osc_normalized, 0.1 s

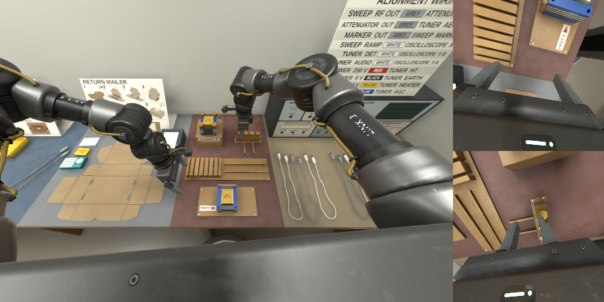R 642 -119 100, -1 1 -100, 100 -8 -1, 40. L 404 151 123, -2 -21 -98, -100 8 0, 110. Base. Head -4 54. Camera 123 -6 669, 58 -4 -81, -8 -100 0

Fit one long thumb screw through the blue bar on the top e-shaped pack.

[0.048, -0.010, -0.002, 0.000, 0.000, 0.000, 0.28, 0.000, 0.000, 0.000, 0.000, 0.000, 0.000, -1.00, 0.000, 0.000, 0.000, 0.000, 0.000]
